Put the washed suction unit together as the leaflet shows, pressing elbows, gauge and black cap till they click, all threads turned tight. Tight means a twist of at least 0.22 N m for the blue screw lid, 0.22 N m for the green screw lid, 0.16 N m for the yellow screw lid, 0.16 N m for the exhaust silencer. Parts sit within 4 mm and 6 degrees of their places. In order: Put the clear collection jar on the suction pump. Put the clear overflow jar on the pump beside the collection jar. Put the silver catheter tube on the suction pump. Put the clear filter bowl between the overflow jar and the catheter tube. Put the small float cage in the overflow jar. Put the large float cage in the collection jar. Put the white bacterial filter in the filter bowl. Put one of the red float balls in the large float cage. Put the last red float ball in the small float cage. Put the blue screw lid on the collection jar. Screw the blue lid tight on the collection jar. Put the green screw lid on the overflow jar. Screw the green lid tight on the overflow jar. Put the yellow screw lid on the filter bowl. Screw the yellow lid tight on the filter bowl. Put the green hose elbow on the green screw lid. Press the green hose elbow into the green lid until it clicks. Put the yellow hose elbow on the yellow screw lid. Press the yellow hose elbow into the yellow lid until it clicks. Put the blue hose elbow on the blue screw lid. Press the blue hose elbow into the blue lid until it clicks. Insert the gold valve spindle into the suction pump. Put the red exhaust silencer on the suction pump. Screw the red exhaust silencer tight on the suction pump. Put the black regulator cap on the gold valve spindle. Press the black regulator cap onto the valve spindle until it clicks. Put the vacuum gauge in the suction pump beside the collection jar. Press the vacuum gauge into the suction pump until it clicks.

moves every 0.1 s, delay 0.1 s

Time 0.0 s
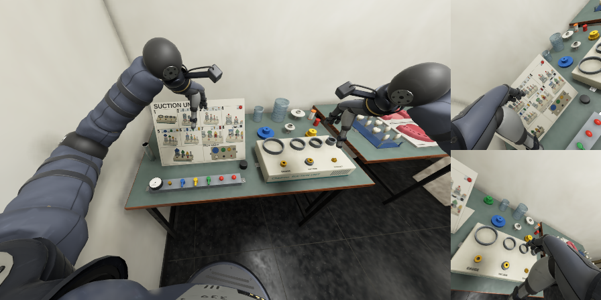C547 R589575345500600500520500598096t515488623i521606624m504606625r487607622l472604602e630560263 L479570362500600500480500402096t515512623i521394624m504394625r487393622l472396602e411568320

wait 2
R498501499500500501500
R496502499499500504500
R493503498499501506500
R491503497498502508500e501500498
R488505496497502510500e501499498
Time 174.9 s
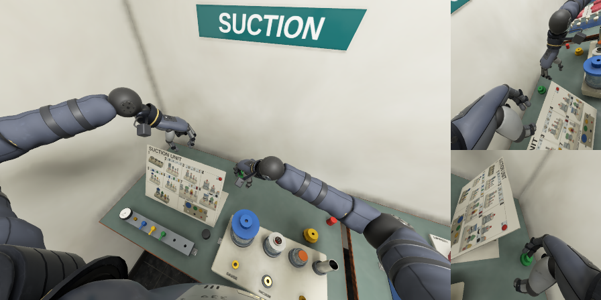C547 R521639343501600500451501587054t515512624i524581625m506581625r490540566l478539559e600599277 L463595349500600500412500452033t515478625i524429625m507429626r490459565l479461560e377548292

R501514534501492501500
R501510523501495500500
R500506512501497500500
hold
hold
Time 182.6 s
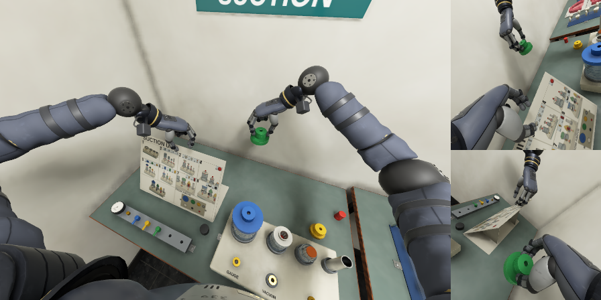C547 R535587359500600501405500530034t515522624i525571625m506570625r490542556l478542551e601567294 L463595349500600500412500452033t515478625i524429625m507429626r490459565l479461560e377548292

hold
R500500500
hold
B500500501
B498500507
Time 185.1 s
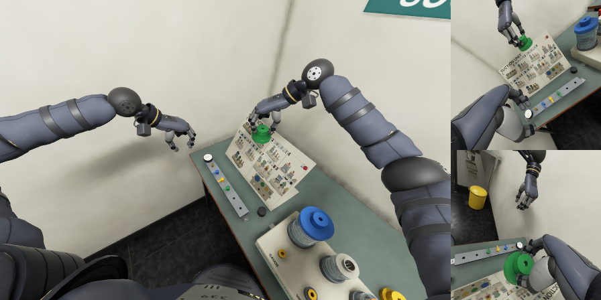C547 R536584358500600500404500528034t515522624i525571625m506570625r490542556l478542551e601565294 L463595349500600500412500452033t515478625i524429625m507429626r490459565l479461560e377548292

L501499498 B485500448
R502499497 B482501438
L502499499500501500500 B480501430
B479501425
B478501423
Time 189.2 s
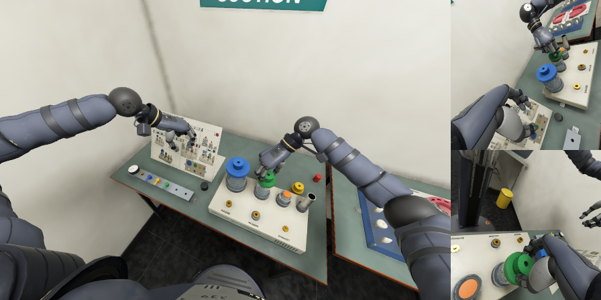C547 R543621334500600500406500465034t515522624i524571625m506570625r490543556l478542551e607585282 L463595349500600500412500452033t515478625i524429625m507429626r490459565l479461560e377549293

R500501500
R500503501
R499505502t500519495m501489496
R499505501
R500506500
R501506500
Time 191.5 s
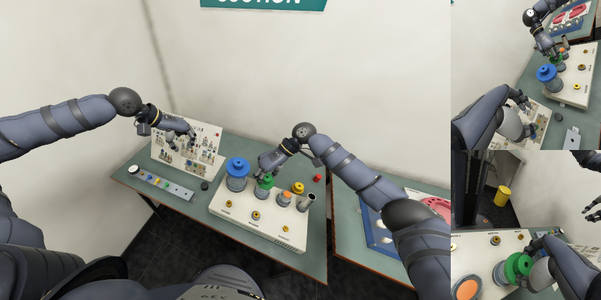C547 R543627335500600500404500472034t515521625i523570625m507570625r490543556l478542551e607587281 L463595349500600500412500452033t515478625i524429625m507429626r490459565l479461560e377549293

R502506500500541500500i499489497
R502506500500545500500
R501507500500547500500
R501507500499547500500
R501507500499547500500
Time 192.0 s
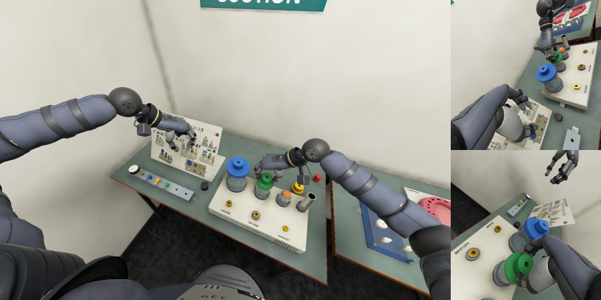C547 R543627335500600500412500547034t515521624i524570625m507570625r490543556l478542551e616590268 L463595349500600500412500453033t515478625i524429625m507429626r490459565l479461560e377549293

R501507500500547500500
R501507499500548500500
R501507499499548500500
R501508500499548500500
R501507500499548500500
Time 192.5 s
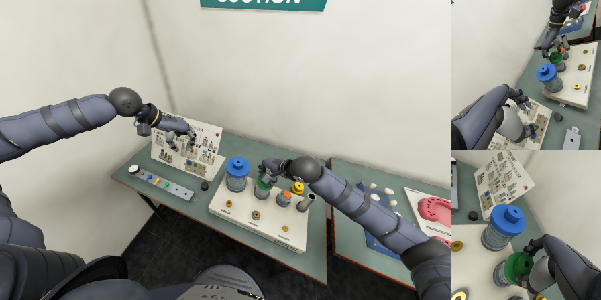C547 R543628335500600500479500598034t514521624i524570625m507570625r490543556l478542551e613598264 L463595349500600500412500452033t515478625i524429625m507429626r490459565l479461560e377549293

R501507499499548500500
R501508500499547499500
R500508499499547499500
R500507499499534499500
R500507499499515499500
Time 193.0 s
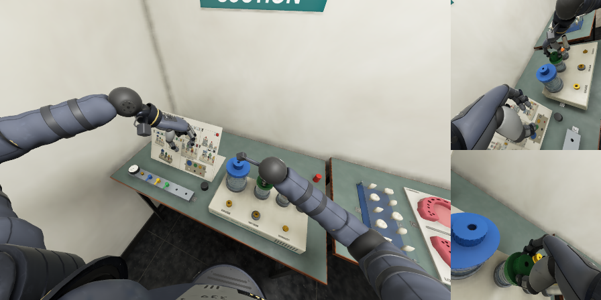C547 R544628335500600501560499580034t514521624i524570625m507570625r490543556l478542551e593609272 L463595349500600500412500452033t515478625i524429625m507429626r490459565l479461560e377549293

R501507499
R501507499499501500500
hold
hold
R493497503501497501500t502513498i499494499m500493498e522467522
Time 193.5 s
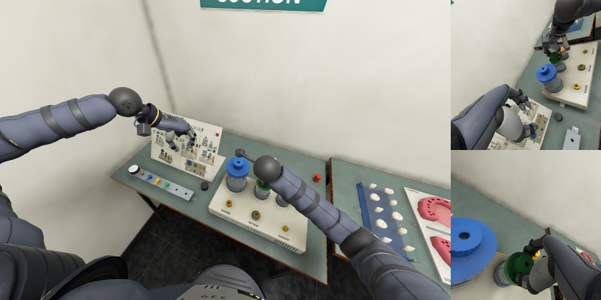C547 R544628335500600501565499576034t514521624i524570625m507570625r490543556l478542551e589611273 L463595349500600500412500453033t515478625i524429625m507429626r490459565l479461560e377549293

R498497500499499500500t501500500i500500501m500499500e539438536
R506501499497502499500t500499500i500501500m500501500e529450525
R505501498497500500500t499498500i500503500m500503500e513479508
R501500498499487501500t500497500i500504500m500504500e515490496
R500499499500472501500t500494500i500508500m500508500r500499502l500499501
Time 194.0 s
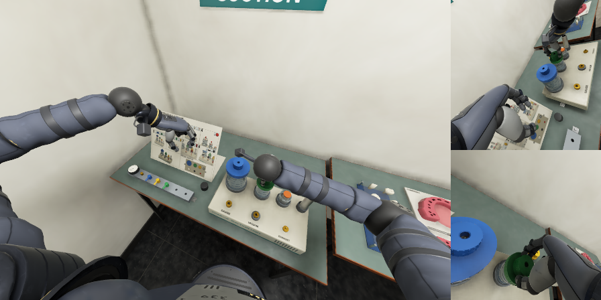C547 R543627334500600499562501578039t514518624i524572625m507573625r490543556l478542551e600593282 L463595349500600500412500452033t515478625i524429625m507429626r490459565l479461560e377548292

R501500500500460501500i500506500r500500504l501498505
R501500500500452501500t500497500i500504500r500499505l500499503
R501500500500448501500i500502500r500497505l501499505e537476475
R500499500500448501500t501500500r500497504l501499504
R500499500500449501500r500498503
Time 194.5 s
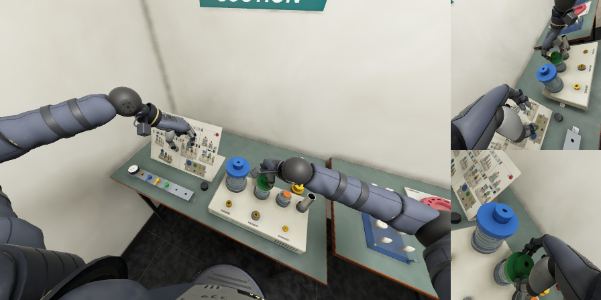C547 R543627334500600498495502600052t514513624i524579625m507580625r490541561l478540555e616584273 L463595349500600500412500452033t515478625i524429625m507429626r490459565l479461560e377549293

R500500500500450501500r500500502l500499502e517468495
R500500500501454501500r500500502e511460505
R501498502501459502500l500500501e504465510
R501499502500462502500r500501501
R500499501500461501500
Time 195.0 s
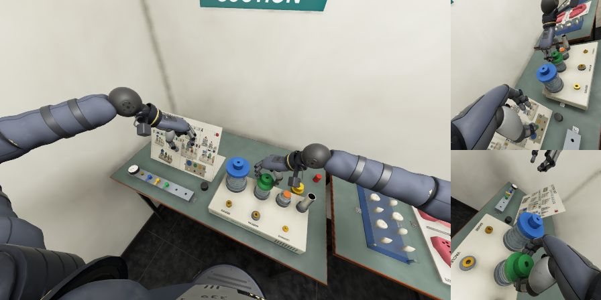C547 R543627334500600499416501555052t515513624i524580625m507580625r490540565l478539559e624567271 L463595349500600500412500452033t515478625i524429625m507429626r490459565l479461560e377549293

R500500500500460500500
R500500500500457501500
R500500500500452501500
R499500500500449501500
R499500500500448500500e464499533
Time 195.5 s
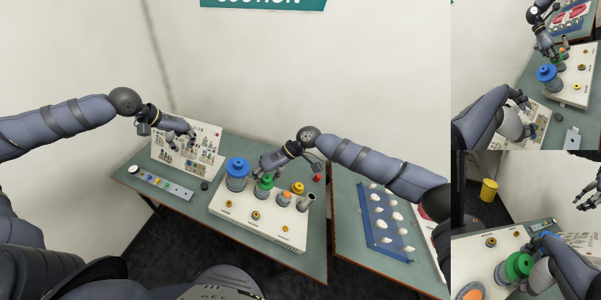C547 R543627334500600499403500477052t515513624i524580625m507580625r490540566l478539559e616570281 L463595349500600500412500452033t515478625i524429625m507429626r490459565l479461560e377549293

R500500500500447500500
R500500500501447500500e460489531
R500500500501448500500
R501499500501448499500
R500500500500453499500e468486518
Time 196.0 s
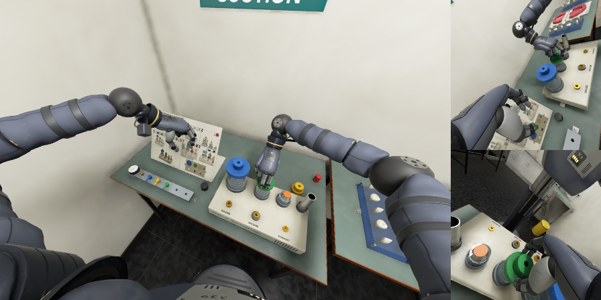C547 R543627334499600499464499407052t515513624i524580625m507580625r490540566l478539559e596568297 L463595349500600500412500452033t515478625i524429625m507429626r490459565l479461560e377549293

R500500501500460499500e475482514
R501500501500473499500
hold
hold
R501500500501500500500
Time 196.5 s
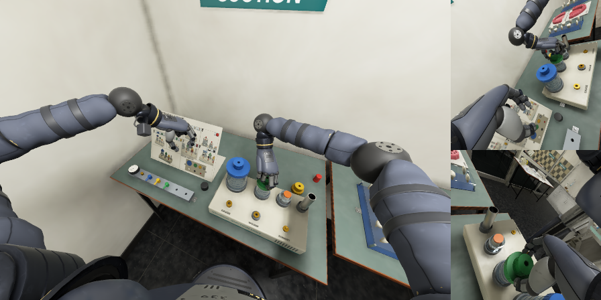C547 R543627334500600498513498401052t515513624i524580625m507580625r490540566l478539559e586562303 L463595349500600500412500453033t515478625i524429625m507429626r490459565l479461560e377549293

hold
Rt500505500i500495500m500495500
hold
Rt500505500i500495500m500495500
Rt500504500i500495500m500496500
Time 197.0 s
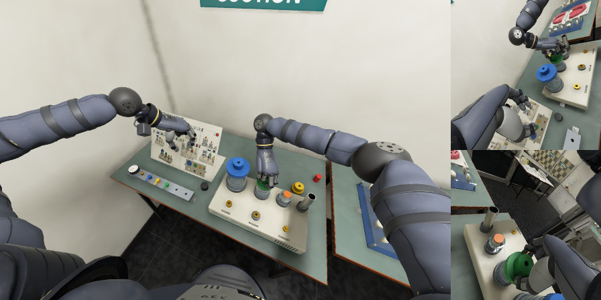C547 R543627334500600499513499401044t515517624i524576625m507576625r490540566l478539559e586562302 L463595349500600500412500452033t515478625i524429625m507429626r490459565l479461560e377549293

Rt500504500i500495500m500496500
Rt500504500i500495500m500496500
Rt500499500i500501500m500496500
R500503500t500505499i499498500m500498500
R500506500t501516496i499493498m500495498r500500498l501500498
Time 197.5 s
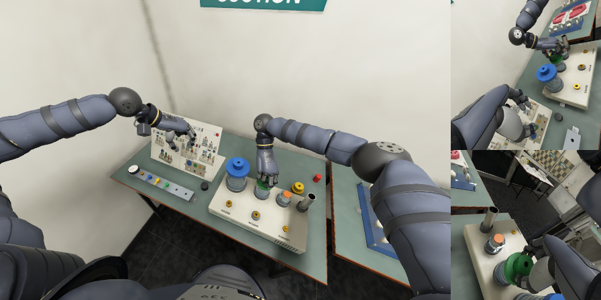C547 R543627334500600499513499401038t515519625i524572625m506572625r490540566l478539559e586562303 L463595349500600500412500452033t515478625i524429625m507429626r490459565l479461560e377549293

R500507500t502524494i499489498m499491497r500500497
R500508500t501518496m499491497l501500497
Rt502519495i499488497m500490497r500500497
Rt502522494i498487497m500489496r500500497l501500498
Rt502524494i498487497m500489497l500500498
R501507500499503500500r500500497l500500498
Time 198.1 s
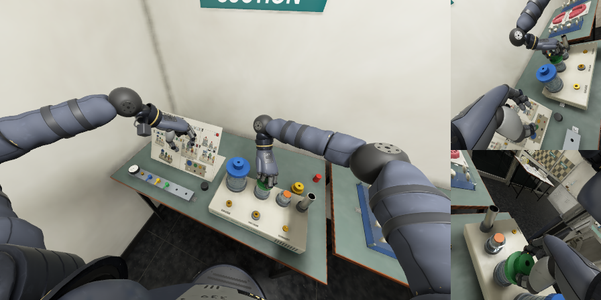C547 R543628335500600499513499401034t515522624i524572625m506571625r490540562l479539556e585563303 L463595349500600500412500452033t515478625i524429625m507429626r490459565l479461560e377549293

R500507500499516500500l500500498
R500507500500530500500
R501507500500540500500r500501498l500501498
R501506500499545500500
R501507500499548500500
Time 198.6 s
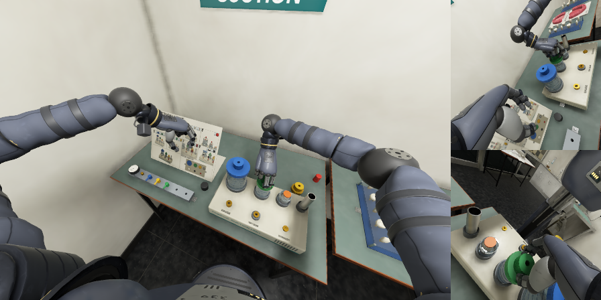C547 R543628335501600500476500403034t515522624i524572625m506571625r490540558l479540553e591566300 L463595349500600500412500453033t515478625i524429625m507429626r490459565l479461560e377549293

R501507500500549500500r500501499l500501499
R501507500500548500500
R501506500500548500500
R501506501500548500500r499501499l500501499
R501507501500548500500
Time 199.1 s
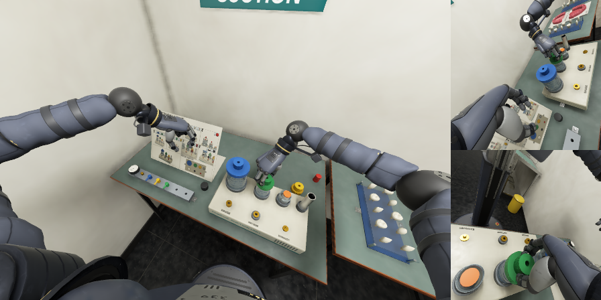C547 R543629335501600499410501457034t514522624i524571625m506571625r490542557l478541551e609570287 L463595349500600500412500453033t515478625i524429625m507429626r490459565l479461560e377549293

R501507500500549500500
R501507500500549500500
R501508500499548500500
R501508500499547500500
R500507499499547500500
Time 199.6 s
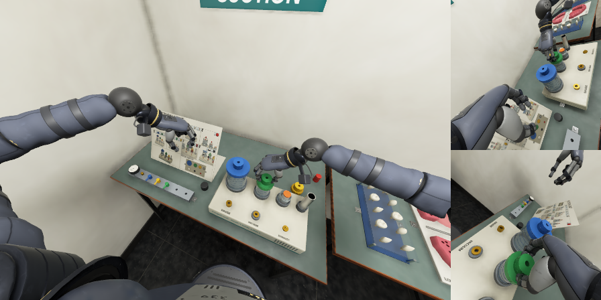C547 R543629335500600499410501543034t515522624i524571625m506570625r490542556l478542551e623568274 L463595349500600500412500452033t515478625i524429625m507429626r490459565l479461560e377549293

R500508499500548499500
R500508500500548499500
R500508500499549499500
R500507500499549500500
R501507500500548500500
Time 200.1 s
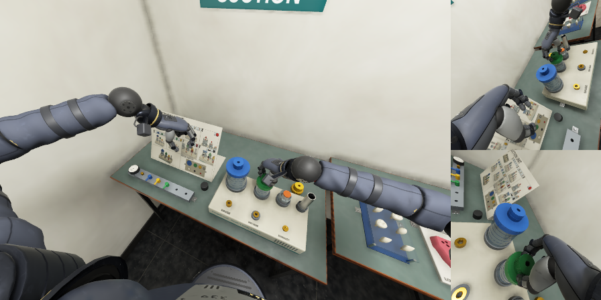C547 R543629335500600499475501597034t513522624i524571625m506570625r490542556l478542551e621575273 L463595349500600500412500452033t515478625i524429625m507429626r490459565l479461560e377549293

R501508500499545499500
R500508500499540499500
R500508500499527499500
R500508500499512499500
hold
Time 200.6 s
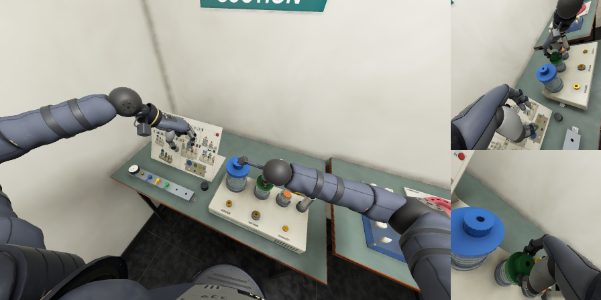C547 R543629335499600500546501589034t512522624i523570625m506570625r490542556l478542551e607586282 L463595349500600500412500452033t515478625i524429625m507429626r490459565l479461560e377549293

hold
R501499501t505522494i499490498m500491497r500501500
R501497500t502510498i500495499m500496499
Rt499500500i500500499m500501500r500499500
R499498499501497500500t498498500i500501500m500502500r500499500
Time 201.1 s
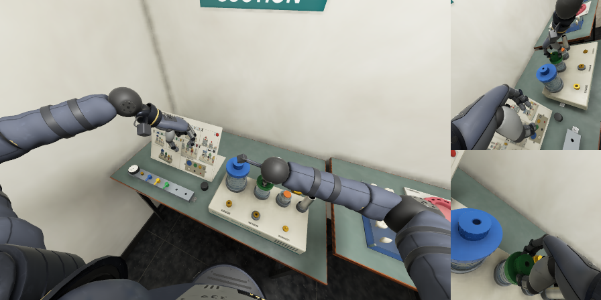C547 R543628334500600499548501588034t514522624i524571625m506571625r490543556l478542551e606585282 L463595349500600500412500453033t515478625i524429625m507429626r490459565l479461560e377549292

R499498499501485500500t499497500i499502500m500503500
R500499499501471500500t499497500i499504500m500503500
R501500500500458500500t501494500i500507500m500506500r500499502l500499501e532481478
R501501499500450501500m500506500r500499506l501498505
R501500500500449501500t502497500r500499505l501498504
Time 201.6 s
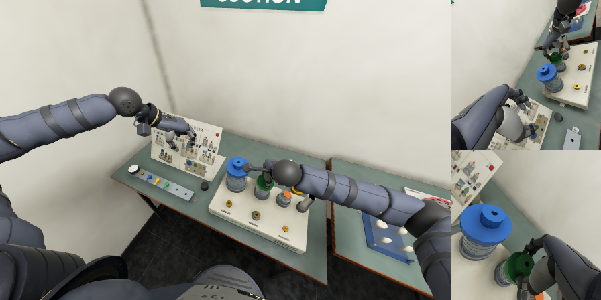C547 R543628334501600499510500599044t513517624i523576625m506576625r490542556l478542551e615581277 L463595349500600500412500452033t515478625i524429625m507429626r490459565l479461560e377549293

R500500499500451501500l501499506e521472487
R500499500500455501500r500500502
R501499501500460501500r500500502l500499504
R501500501500462501500r500500502l500500502
R501500501500463501500r500500502l500500501
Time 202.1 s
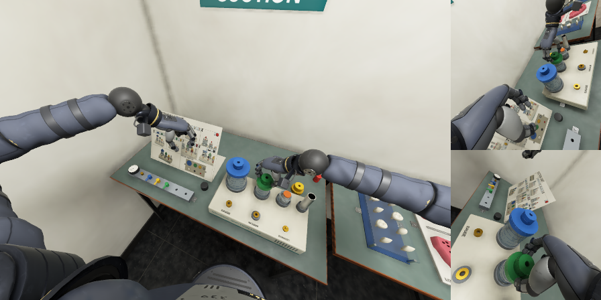C547 R543628334501600499431501572051t514513624i524580625m506580625r490541563l479539558e624568271 L463595349500600500412500452033t515478625i524429625m507429626r490459565l479461560e377549293

R500500501500463500500r500500502
R499500500500462500500r500500502e489499515
R499500499500457501500
R500499500500451501500
R500500500500447500500e469506530
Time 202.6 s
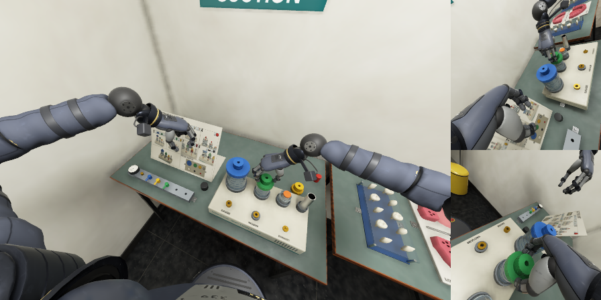C547 R543628334500600499400501509051t514513624i524580625m506580625r490540566l478539559e619567278 L463595349500600500412500452033t515478625i524429625m507429626r490459565l479461560e377549293

R499500500500446500500
R499500500500445500500e460497533
R499500500500445500500
R500500500501445499500e459492527
R501501499501446499500
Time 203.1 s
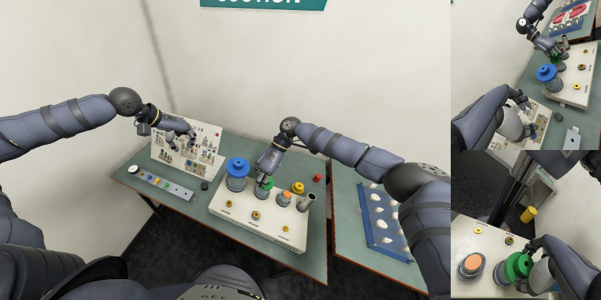C547 R543628334499600500439499421051t514513624i524580625m506580625r490541566l478539559e600568294 L463595349500600500412500452033t515478625i524429625m507429626r490459565l479461560e377549293

R501500500500451499500e468488517
R501500500500460499500e475483514
R501500501501475499500
hold
R501500499500498499500
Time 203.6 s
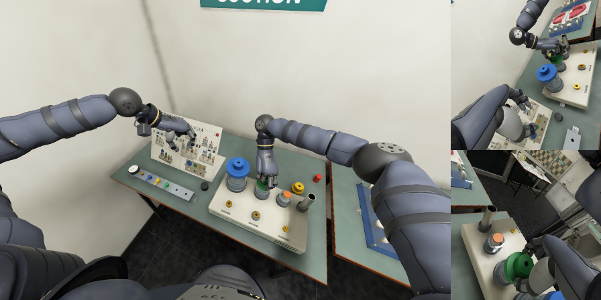C547 R543628334499600500512500401051t514513624i524580625m506580625r490541566l478539559e586563302 L463595349500600500412500453033t515478625i524429625m507429626r490459565l479461560e377549293

R501500500
R500500500
Rt501503500i500498500m500498500
Rt501505500i500495500m500495500
hold
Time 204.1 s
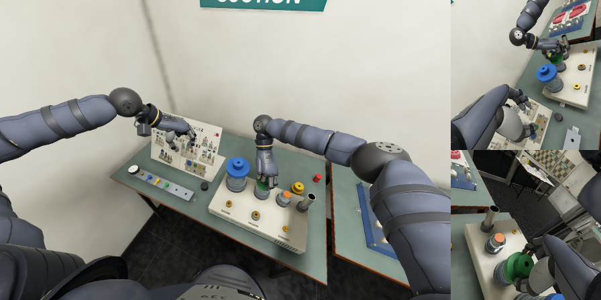C547 R543628334500600499514499401051t515514624i524579625m506580625r490541566l478539559e585562303 L463595349500600500412500452033t515478625i524429625m507429626r490459565l479461560e377549293

Rt500504500i500496500m500495500
Rt500504500i500496500m500495500
Ri500496500
Rt500504500i500496500m500496500
R500501500t500502500i499500500m500499500
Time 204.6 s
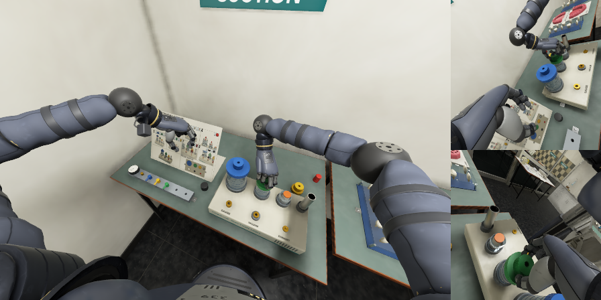C547 R543628334500600500514500401038t515519624i524573625m506573625r490541566l478539559e585562303 L463595349500600500412500452033t515478625i524429625m507429626r490459565l479461560e377549293

R500503500t501512498i499496499m500495498r500500498l501500499
R500504500t502521495i499491498m500491497r500500497l501500497
R500504500t502525493i499488497m500489496
R500505500i499489498r500500497l501500497
Rt502525493i499487497m499487496r500500497
Rl500500498
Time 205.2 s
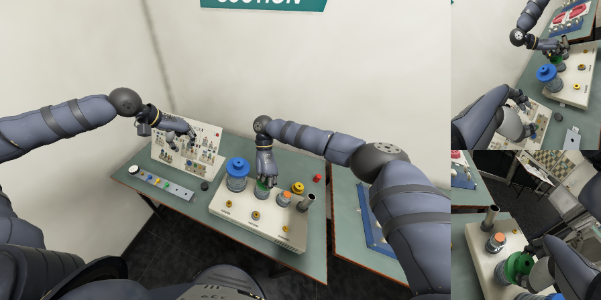C547 R543629335500600500514500401034t515522624i524572625m507571624r490540562l479539556e585563303 L463595349500600500412500452033t515478625i524429625m507429626r490459565l479461560e377549293

R500506500500501500500r500500497l500500498
R500506500500512500500
R500506499500526500500m500488497r500501497l500501498
R500506500500538501500
R501506500500545501500
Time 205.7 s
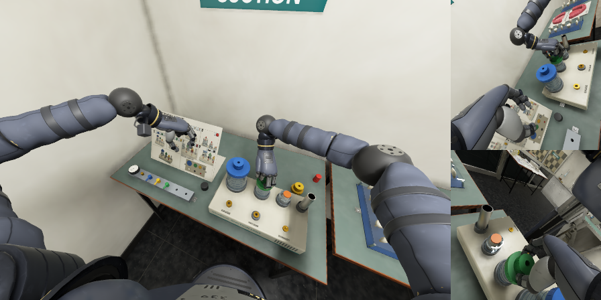C547 R543629335501600500496500400034t515522624i524571625m506570624r490540558l479540553e588564302 L463595349500600500412500453033t515478625i524429625m507429626r490459565l479461560e377549293

R501506500500548500500r500501499l500501499
R500506500499548500500
R500507500500548501500
R500507500500548501500i498488498r499501499l500501499
R501507500500548500500
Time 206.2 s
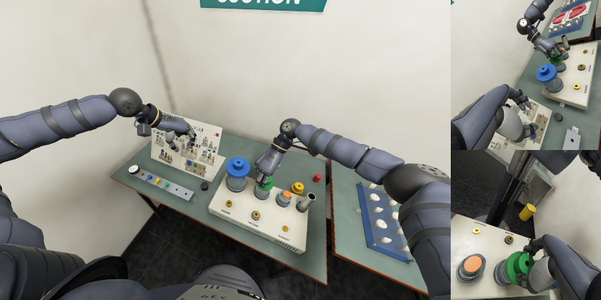C547 R543629335500600500422500437034t515522624i524571625m506570625r490542557l478541552e605569291 L463595349500600500412500453033t515478625i524429625m507429626r490459565l479461560e377549293

R501507500499548500500
R501507500499549500500
R501508500500549500500
R501508499500548500500
R501508499500547500500
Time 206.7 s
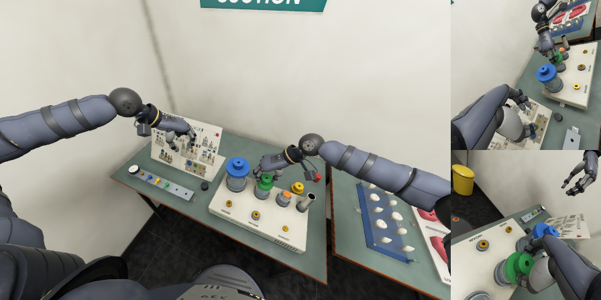C547 R543629335501600500402501521034t515522624i524571625m506570625r490542556l478542551e620569276 L463595349500600500412500452033t515478625i524429625m507429626r490459565l479461560e377549293

R500508499499547500500
R500508499499548500500
R500508499500548500500
R500508499500548500500
R500508500499549500500t505525493r500501500
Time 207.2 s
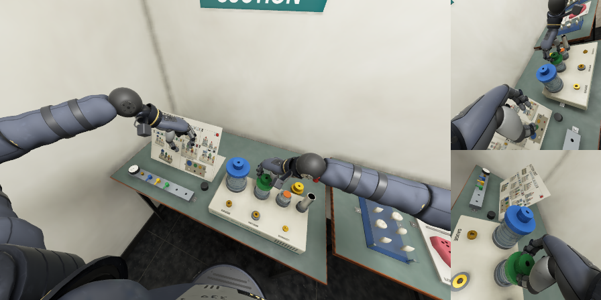C547 R543630335500600500453500588034t514522624i524571625m506570625r490542556l478542551e623572271 L463595349500600500412500452033t515478625i524429625m507429626r490459565l479461560e377549293

R500508500499549500500
R500508500499546500500
R500508500499541499500
R500508500499531499500
R500508500499516499500
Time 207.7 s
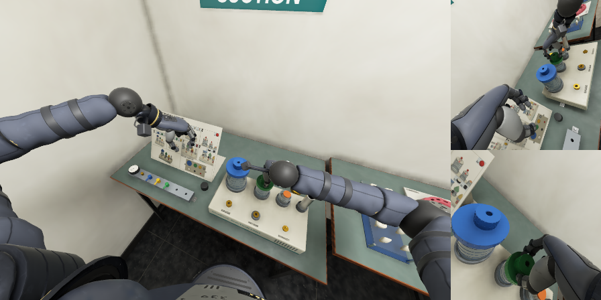C547 R543630335499600500535500594034t514522624i524571625m506570625r490543556l478542551e610585280 L463595349500600500412500452033t515478625i524429625m507429626r490459565l479461560e377549293

hold
hold
R500500500t504520495i498490498m500491497
R500498500t501508499i499496499m500496499
R500499500500501500500t499499500i500501500m500501500
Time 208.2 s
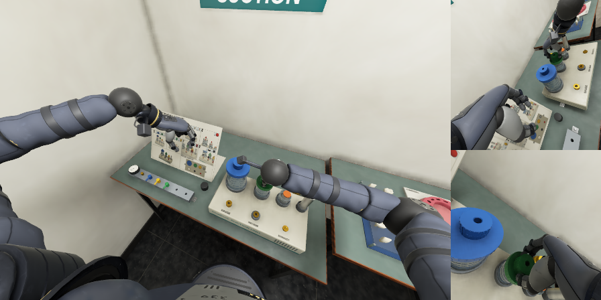C547 R543629335500600500547500588034t515522624i524571625m506570625r490543556l478542551e606587282 L463595349500600500412500453033t515478625i524429625m507429626r490459565l479461560e377549293

R500500499501498500500t498498500i500502500m500502500
R500500499500485500500t499498500i500503500m500503500
R500500499500471500500t500497500i500504500m500504500
R501500500500458500500t500494500i500507500m500508500r500500503l500499501e532480479
R500500500500450500500i500505500r500498506l501497503
